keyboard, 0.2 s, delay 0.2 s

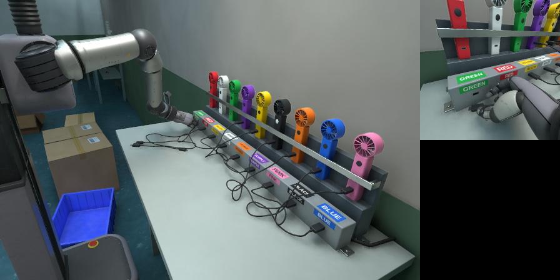R -74 438 1092, 30 68 67, 91 0 -41, 13, tips 12 21 105, 13 58 105, 5 36 62, -8 34 55. Base. Camera 1269, 0 43 90, 100 -1 0

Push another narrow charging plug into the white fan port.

> f8 w2 x1
